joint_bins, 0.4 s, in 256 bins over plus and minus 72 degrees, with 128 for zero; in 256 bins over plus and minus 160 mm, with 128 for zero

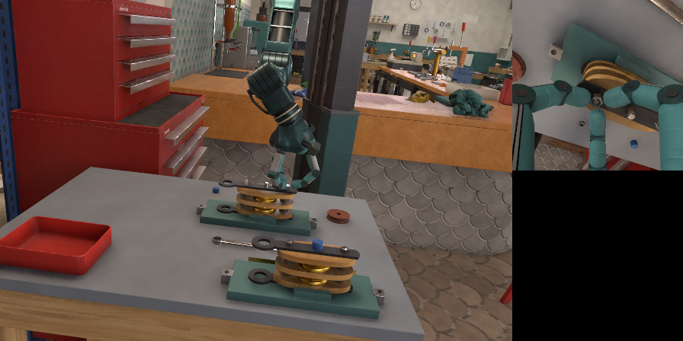R joints -67 35 63 40 -95 95, 203 477 942, 0 0 -100, 92 -39 0, 17, tips 0 -17 136, 14 8 136, -15 8 136. Torso joints 801. Base. Camera 544 1287 1277, -29 -90 -33, -96 28 10

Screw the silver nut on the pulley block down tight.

124 152 80 110 106 57 32 128 128 128 128 128 128 128 128 128 128 128 128 128
